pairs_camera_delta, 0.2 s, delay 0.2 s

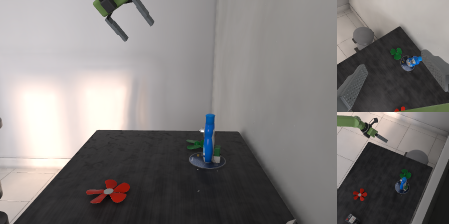R -101 -266 823, 58 63 52, 79 -27 -55, 104. Camera 388, 0 -96 -28

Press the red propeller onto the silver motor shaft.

position x=-4 y=+12 z=-5 rotation rx=-5.4 ry=-3.6 rz=-2.1 grip=-5
